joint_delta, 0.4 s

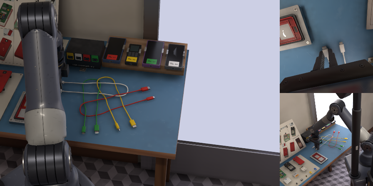R joints -51 50 82 0 49 -79, 368 383 12, 0 0 -100, 77 64 0, 15. Torso joints 517. Base. Camera -308 -680 1193, 52 50 -70, 70 -71 1

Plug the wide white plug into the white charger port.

R521470433500598628485 B500500500
